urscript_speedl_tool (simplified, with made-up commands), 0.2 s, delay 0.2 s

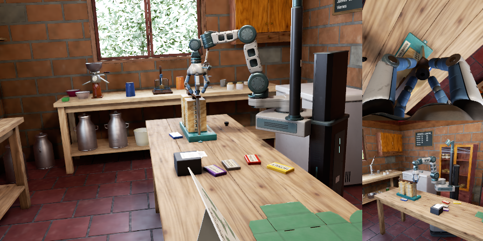R 81 264 1893, 0 100 0, -100 0 -1, 44, tips 0 -32 157, 31 0 157, 0 32 157, -32 0 157. Base. Camera 567, -1 22 97, 100 5 0

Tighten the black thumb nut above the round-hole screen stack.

speedl(in_tool([0.000, 0.000, 0.000, 0.00, 0.00, -2.05]), a=5)
rq_move(185)
set_thumb([0.000, 0.000, 0.000])
set_index([0.000, 0.000, 0.000])
set_middle([0.000, 0.000, 0.000])
set_ring([0.000, 0.000, 0.000])
set_base([0.000, 0.000, 0.00])
